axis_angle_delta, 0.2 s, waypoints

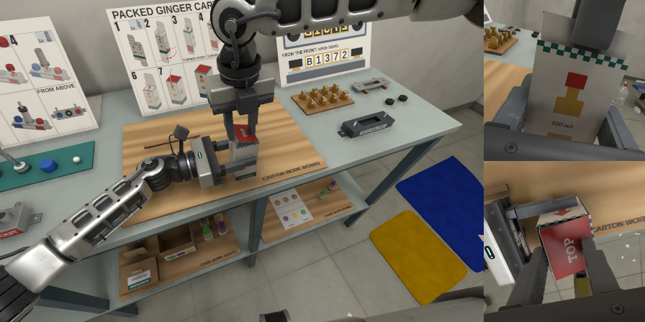R 438 -61 151, 0 -2 -100, 17 -99 2, 36. L 440 -74 82, 17 -99 0, -99 -17 0, 55. Base. Head -9 51. Camera 115 -12 453, 62 -10 -78, -16 -99 0

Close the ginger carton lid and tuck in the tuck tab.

right position: 0.0 0.0 0.0; rotation: 1.00 -0.02 -0.01 1.1
left position: 0.0 0.0 -0.1; rotation: 1.00 -0.01 -0.04 0.2; gripper: 4.5
base: 0.0 0.0 0.0
head: 0.1 -0.1
